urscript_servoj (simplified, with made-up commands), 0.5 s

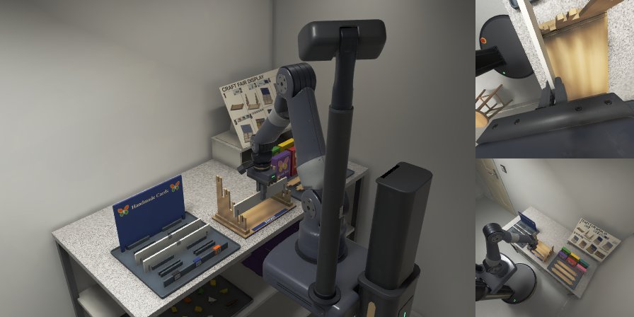R joints 17 32 108 1 40 -107, 408 -103 926, 0 1 -100, 100 -1 0, 5. Torso joints 548. Base. Camera -537 931 1821, 64 -62 -46, -70 -71 -2
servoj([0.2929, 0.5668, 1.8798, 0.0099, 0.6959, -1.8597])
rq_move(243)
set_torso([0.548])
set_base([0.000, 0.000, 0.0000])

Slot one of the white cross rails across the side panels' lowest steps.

servoj([0.3726, 0.6214, 1.8429, -0.0011, 0.6759, -1.9323])
rq_move(255)
set_base([0.000, 0.000, -0.0007])
